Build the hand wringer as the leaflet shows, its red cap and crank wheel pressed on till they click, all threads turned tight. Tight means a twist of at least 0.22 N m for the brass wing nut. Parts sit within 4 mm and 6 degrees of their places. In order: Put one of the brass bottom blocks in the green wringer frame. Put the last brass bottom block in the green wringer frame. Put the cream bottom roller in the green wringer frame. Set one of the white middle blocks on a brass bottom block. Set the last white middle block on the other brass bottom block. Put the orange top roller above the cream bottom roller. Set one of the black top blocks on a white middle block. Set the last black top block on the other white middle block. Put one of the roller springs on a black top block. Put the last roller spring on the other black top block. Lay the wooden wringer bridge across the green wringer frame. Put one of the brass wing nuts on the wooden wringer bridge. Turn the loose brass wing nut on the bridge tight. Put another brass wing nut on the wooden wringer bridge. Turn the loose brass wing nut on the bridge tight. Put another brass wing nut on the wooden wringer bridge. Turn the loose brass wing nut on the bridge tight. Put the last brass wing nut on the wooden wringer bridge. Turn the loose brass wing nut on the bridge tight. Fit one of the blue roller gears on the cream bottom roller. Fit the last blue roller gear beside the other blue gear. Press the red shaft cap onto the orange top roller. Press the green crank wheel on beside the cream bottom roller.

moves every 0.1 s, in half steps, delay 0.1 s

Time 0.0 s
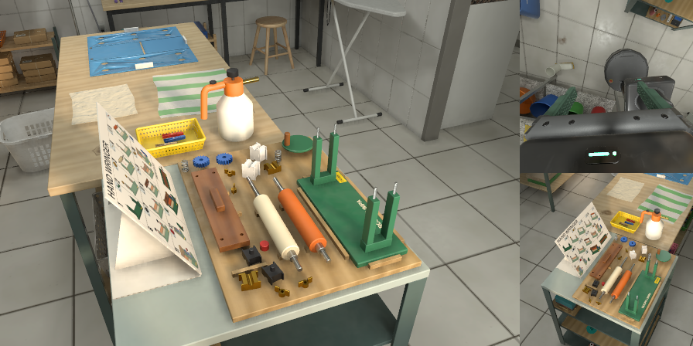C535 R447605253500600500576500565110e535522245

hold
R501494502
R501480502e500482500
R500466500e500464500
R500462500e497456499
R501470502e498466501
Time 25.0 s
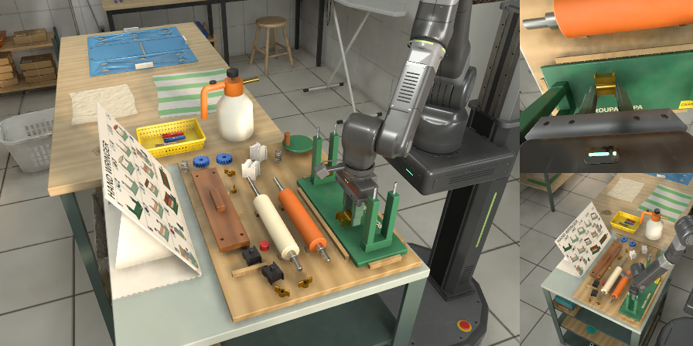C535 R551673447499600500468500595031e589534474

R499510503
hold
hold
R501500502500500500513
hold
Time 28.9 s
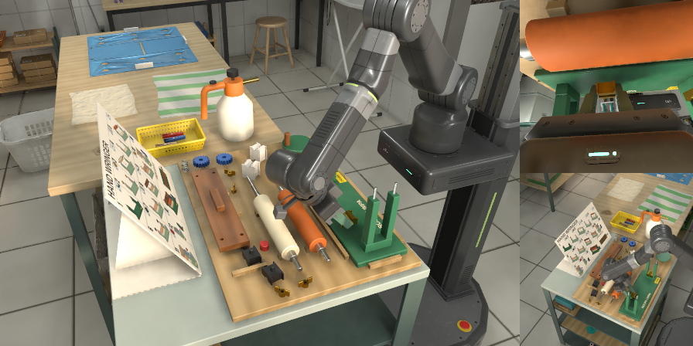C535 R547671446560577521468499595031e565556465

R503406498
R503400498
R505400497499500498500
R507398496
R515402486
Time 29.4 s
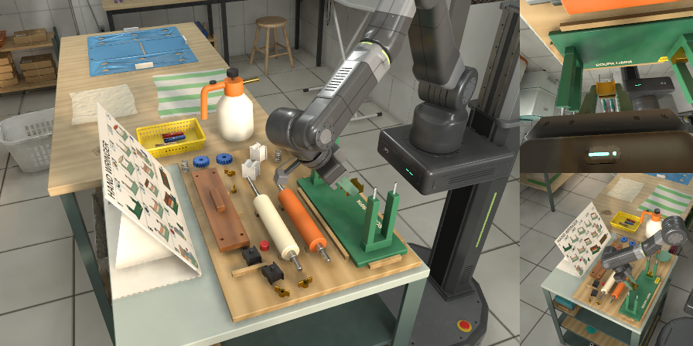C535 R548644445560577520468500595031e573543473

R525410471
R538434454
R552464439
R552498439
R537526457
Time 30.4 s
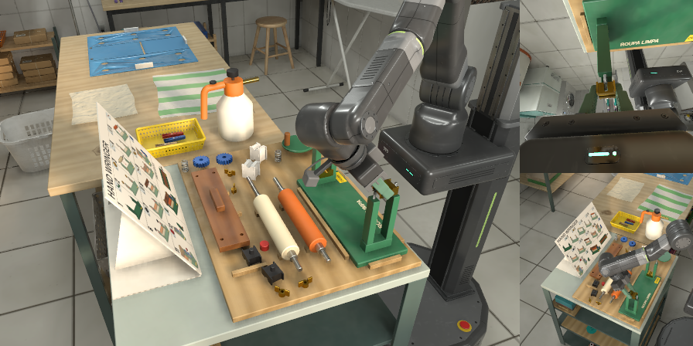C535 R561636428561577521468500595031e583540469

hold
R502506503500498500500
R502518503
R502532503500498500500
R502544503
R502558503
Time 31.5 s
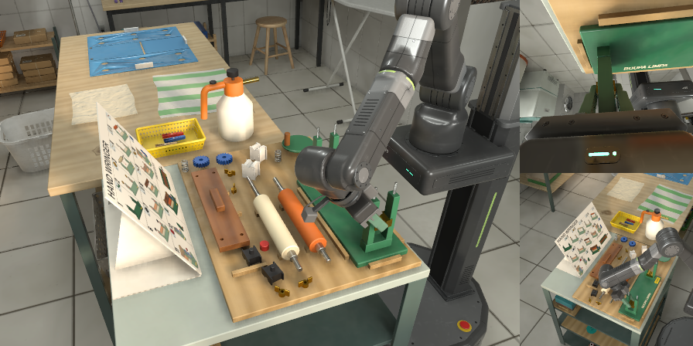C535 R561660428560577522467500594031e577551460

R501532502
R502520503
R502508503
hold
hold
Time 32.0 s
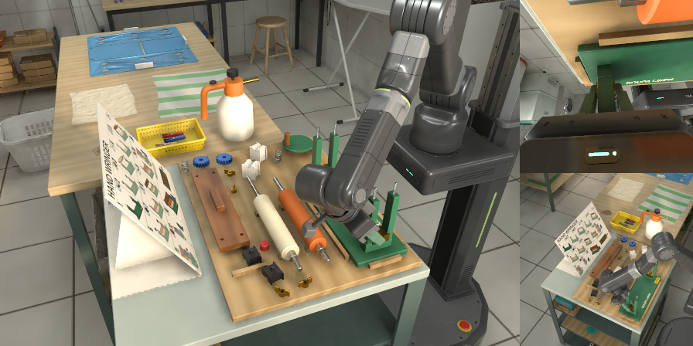C535 R562668428560577521467500594031e575555457

R501500502500500500510
hold
hold
hold
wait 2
R493486500
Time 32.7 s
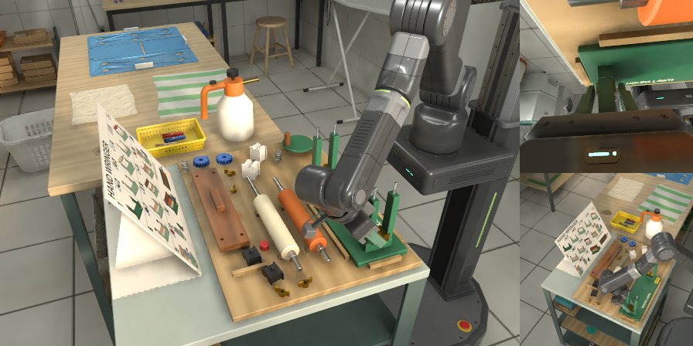C535 R562669428560577522467500594041e575556457

R478468494
R466454490
R458444488
R451448492498492504500
R448460503496480509500
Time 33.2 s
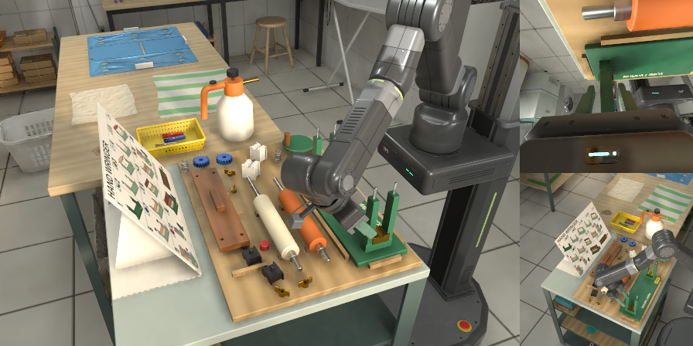C535 R553658425560577522466500594041e574554459

R453478514495472512503
R458494520494468513500
R462502522491466512500
R465504523491464512500
R463506524491464512500
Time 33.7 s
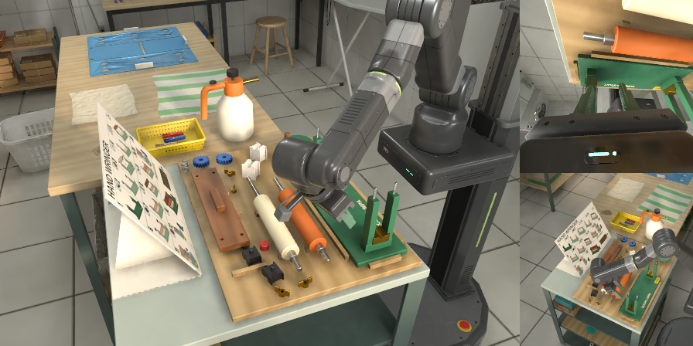C535 R541655429544584531441500581044e574553460

R464506521489466513500
R464506521488466512503
R464504521487464510500
R464504521487466510500
R464504518487466510500
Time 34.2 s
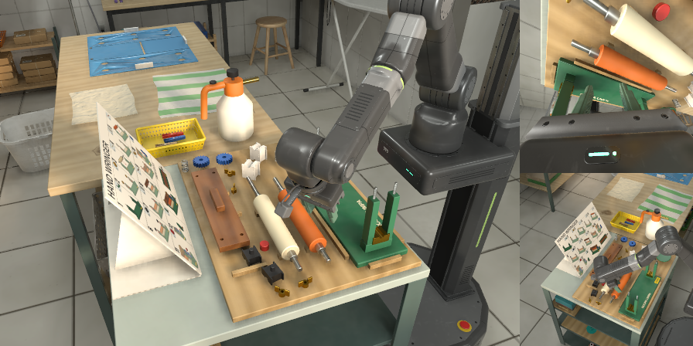C535 R530657435524591533418501557047e575550463

R466504517486466508503
R466504517485466506500
R465504520485466506500
R465504520485466506500
R466502517484464505503
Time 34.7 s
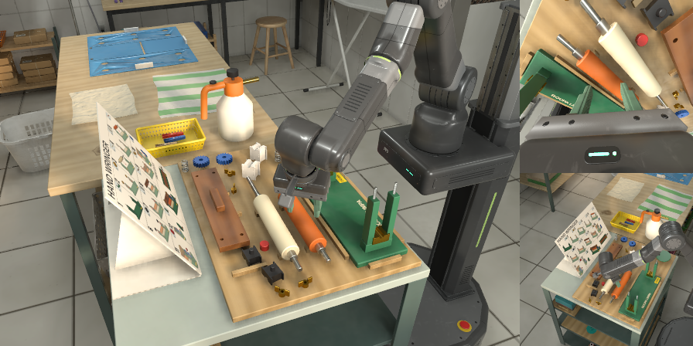C535 R521659439508596526404500528050e575546468

R468502516485464502500
R468504516485466502500
R468504516485466502500
R469504518484466500500
R468502516484466500500
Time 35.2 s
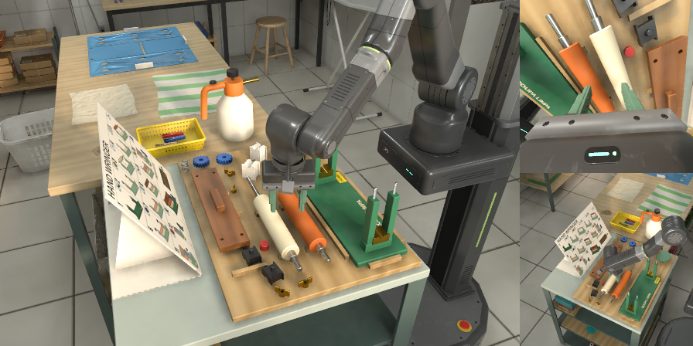C535 R512660443500599513400500495053e573543473

R470504515485466497504
R472506516486468496500
R479516512489476497500
R489528509495486499500
R498528504497494499500
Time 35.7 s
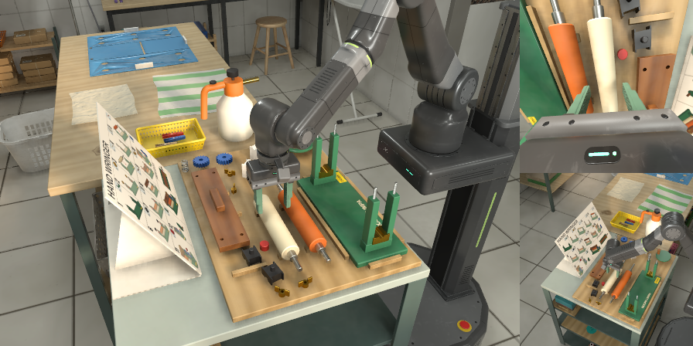C535 R504663447500600500405500468057e568544478

hold
hold
hold
R501498502
R501500502
R501508502
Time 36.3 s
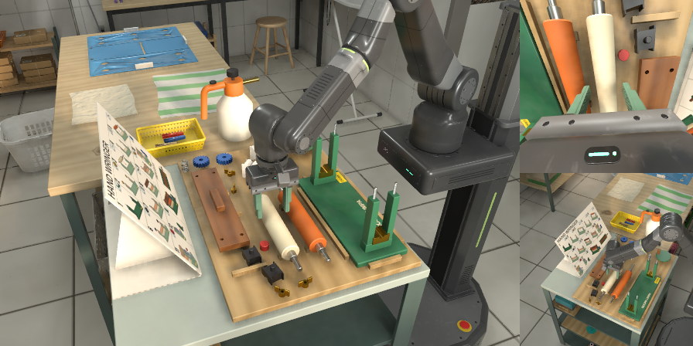C535 R504666447500600500406500467057e566545478

R502516503501500502500
R504520502
R503522501
R501524502
R501522502
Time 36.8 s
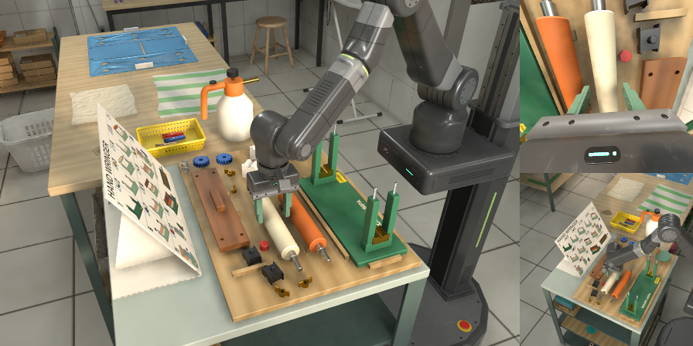C535 R504671447500600500406500467057e565548476

R501520502
R502518503
R501512502
hold
hold
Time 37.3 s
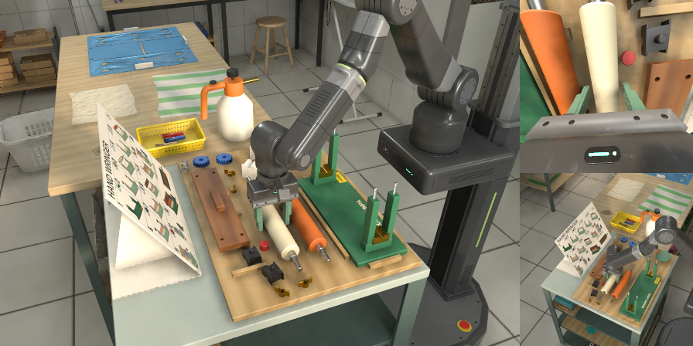C535 R504676447500600500406500467057e562551474

R502498503500500500460
R502498503500500500460
R501498502500500500460
hold
R501498502500500500460
R501498502498500501490
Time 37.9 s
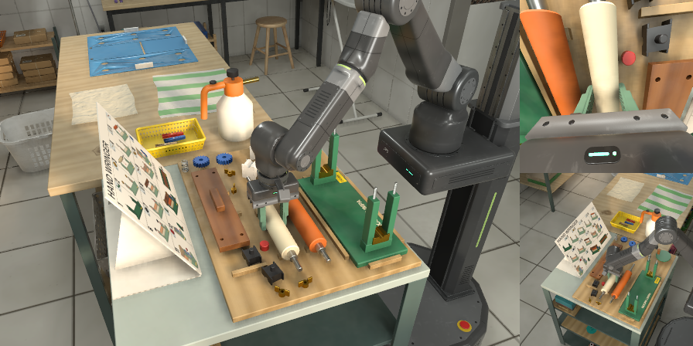C535 R504676447500600500406500467042e562551474

R501494502498500501490
R501474502500500500490
R504446502
R517418506
R533398513
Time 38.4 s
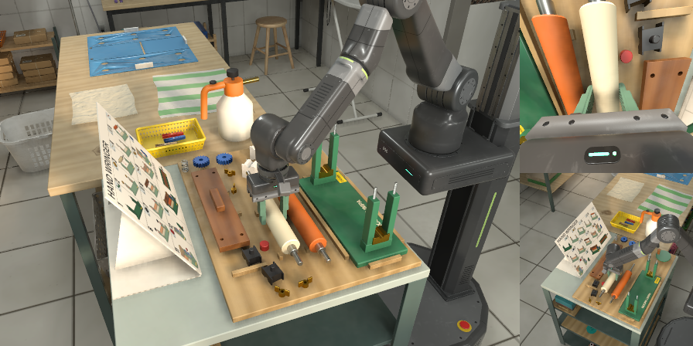C535 R505670447500600501406500467042e565548476

R540392516
R543396519
R545398518
R547398517
R550398517
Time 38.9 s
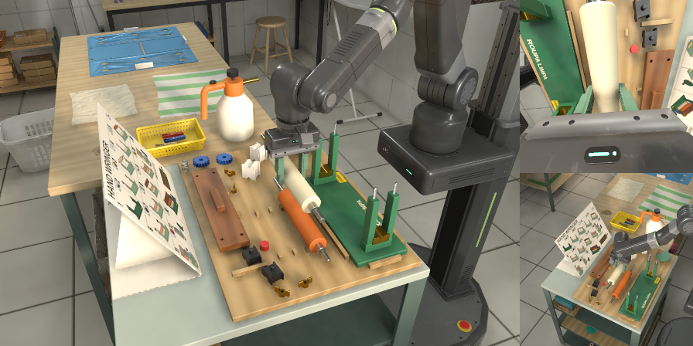C535 R515645451499600500406500467042e580531487

R553404520
R566430526
R581462531
R592494534
R595516535
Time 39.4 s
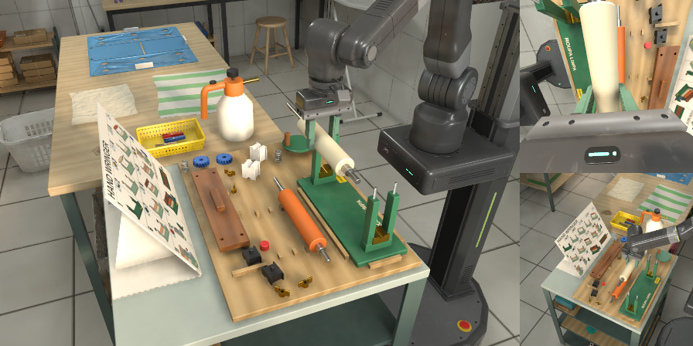C535 R534626458499600500406499467042e599520500

R580532530
R560538523
R532540511
R510534506
R501518502
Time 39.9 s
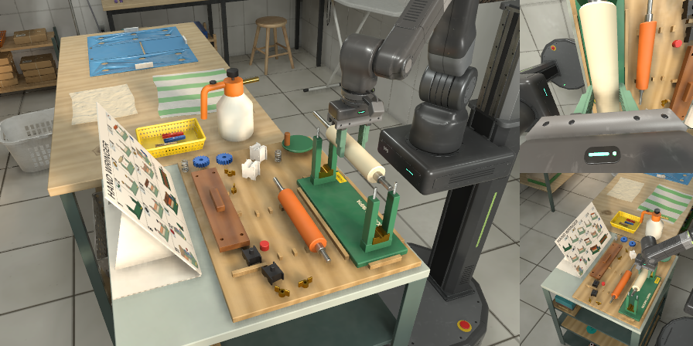C535 R550637463499600500406500467042e607517505

hold
hold
hold
R503504501
R503518501497500499500
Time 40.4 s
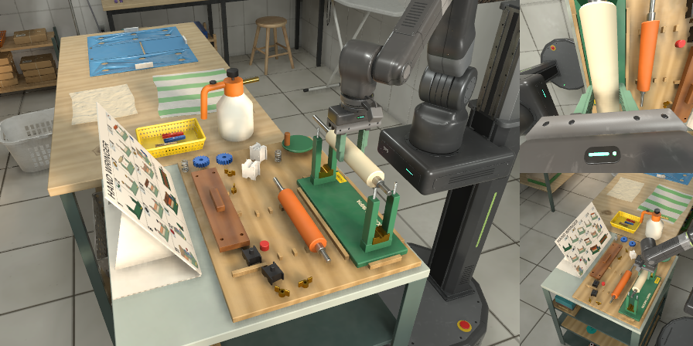C535 R550639463500600500406500467042e606518503

R501538502
R502556503
R501572502
R501580502
R501576502
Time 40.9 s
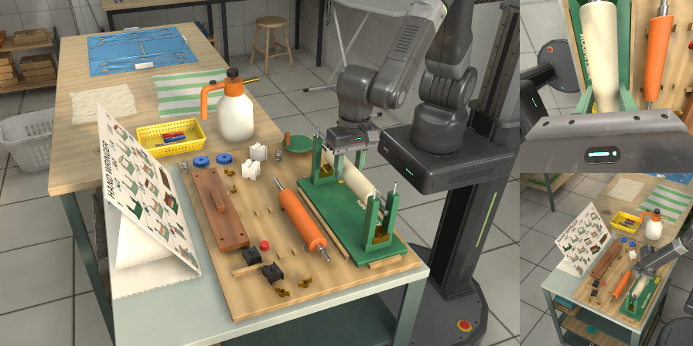C535 R550654463500600500406500467042e599521495

R502564503
R504542502
R504522502
R501506502
hold
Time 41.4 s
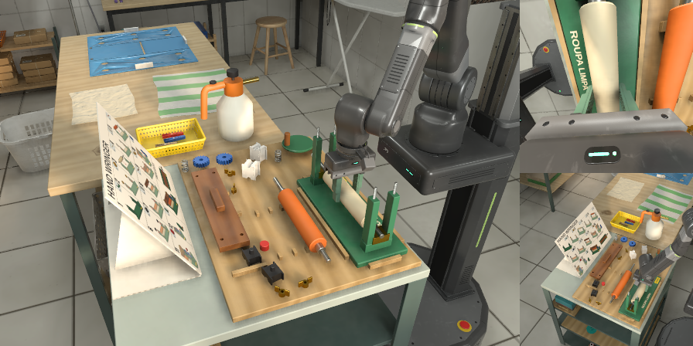C535 R550668463500600500406500467042e590528485

hold
R501502502498500501510
hold
hold
R501502502499500498500
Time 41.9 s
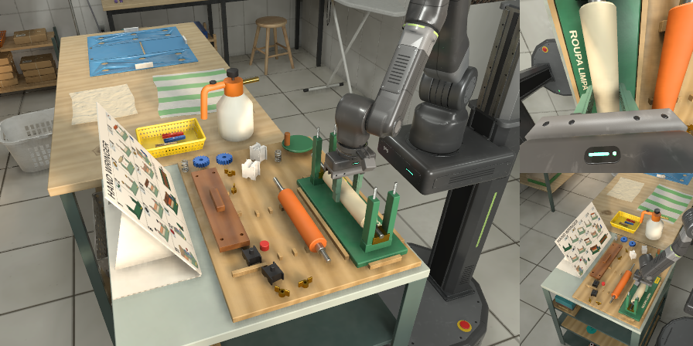C535 R550668463499600500406499467042e589529484

hold
hold
R501484502
R501460502
R495446507503506501500
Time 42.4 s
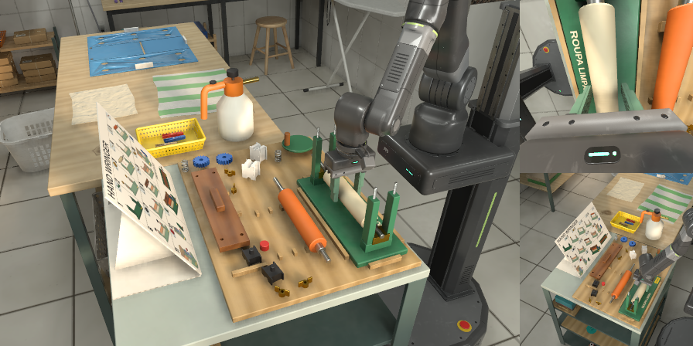C535 R550667463500600499406500467052e590528485

R484446516505518501500
R472458523508528502500
R465476527510534501500
R465488527510536501497
R466492529513538502500
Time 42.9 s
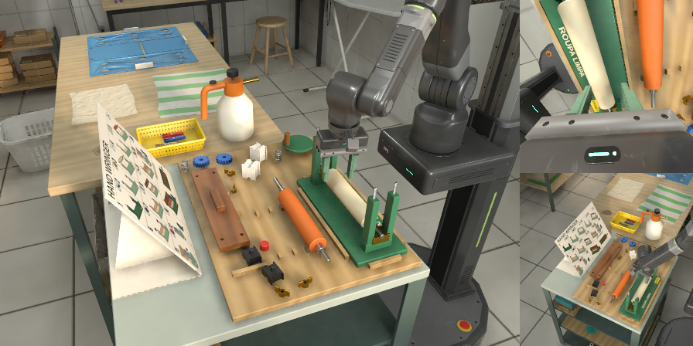C535 R543656468500600506401500489052e593524492

R466492529513538502500
R466492529512536500500
R468492528511536498500
R468490528511536498500
R468490528511536498500
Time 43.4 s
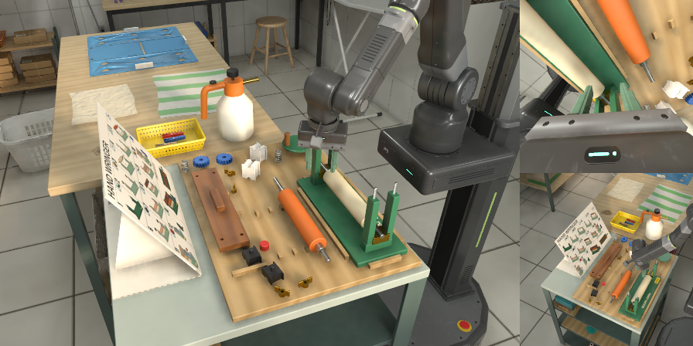C535 R534654475504599516403500524049e587526492

R468492528510536497500
R468492528509536495500
R470492527510536494497
R469492525510536494500
R469492525509536495500
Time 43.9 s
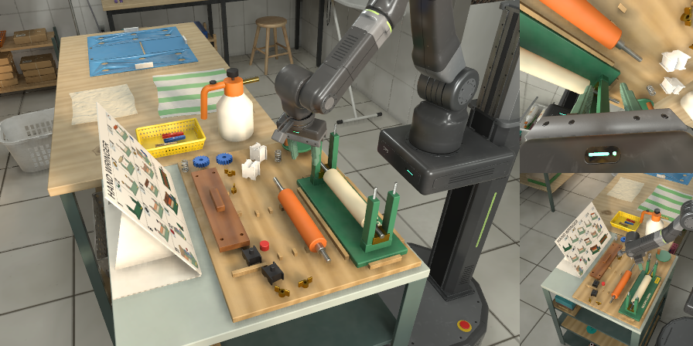C535 R525652483515596522417500555049e579530493

R470494527509536495500
R471496526508536493500
R470500524507536491500
R470504524507536491500
R472508523507536491500
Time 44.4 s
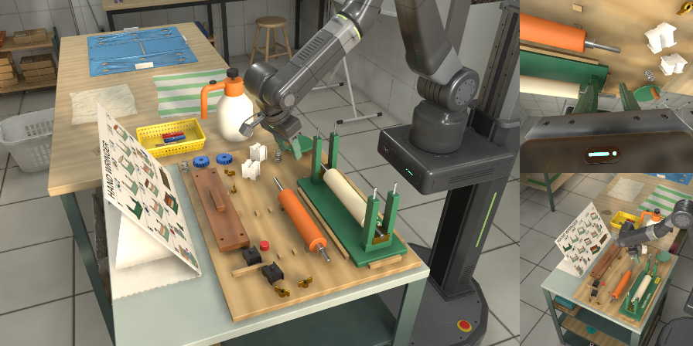C535 R516651489529593521440500580046e568535495

R471510522507536491500
R471510522506538490500
R469510523504538491500
R471510522504536491500
R471510522503536489500
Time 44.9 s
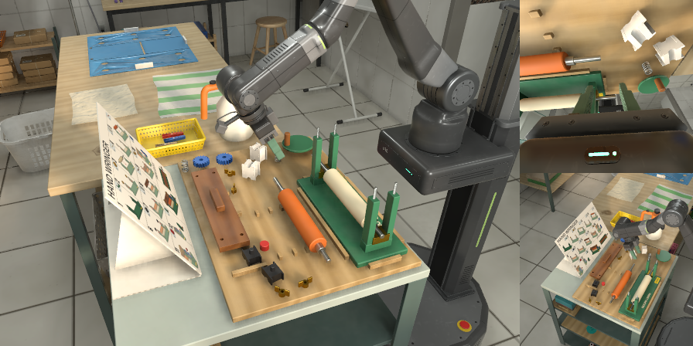C535 R508654495544589513472500596046e556544498

R470512520501536490500
R470512520501536490500
R472510519500536488500
R469510518498536489500
R469510518498536489500
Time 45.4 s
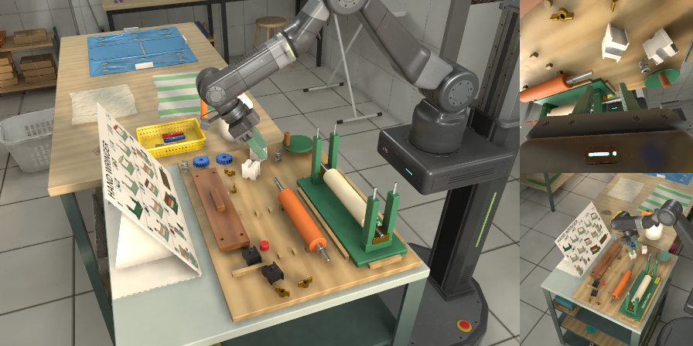C535 R499657501555583497506500600046e544553505

R469510518498536489500
R468512516498536489500
R470514515498534492500
R479520512497528495500
R490530506498516497500
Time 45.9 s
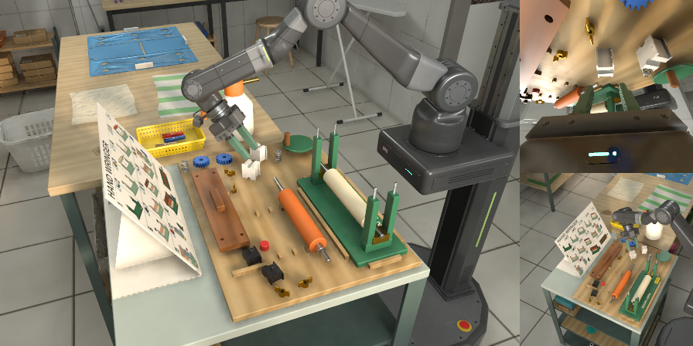C535 R490661505558578477538500593046e535563513

R497530502
hold
hold
hold
hold
